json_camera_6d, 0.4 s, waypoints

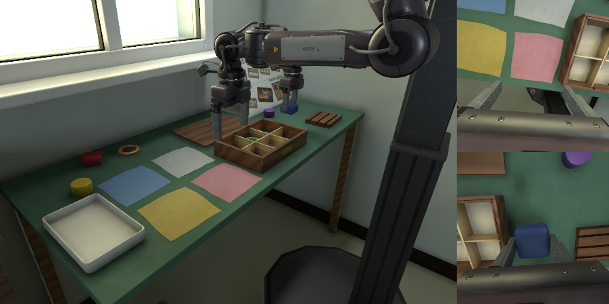R 245 -186 1198, 1 89 45, 62 -36 70, 57. L 9 -66 800, 0 89 45, 59 -36 72, 110. Base. Camera 482, 0 -89 -45
{"right": {"position": [0.245, -0.186, 1.198], "rotation": [-0.787, -0.274, 0.553, 0.617, -0.360, 0.700], "gripper": 0.057}, "left": {"position": [0.009, -0.066, 0.800], "rotation": [-0.807, -0.262, 0.530, 0.591, -0.365, 0.720], "gripper": 0.110}, "base": [0.000, 0.000, 0.000]}

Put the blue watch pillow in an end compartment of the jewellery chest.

{"right": {"position": [0.216, -0.117, 1.083], "rotation": [-0.767, -0.286, 0.575, 0.642, -0.347, 0.684], "gripper": 0.053}, "left": {"position": [0.009, -0.066, 0.800], "rotation": [-0.807, -0.263, 0.529, 0.591, -0.365, 0.720], "gripper": 0.110}, "base": [0.000, 0.000, 0.000]}
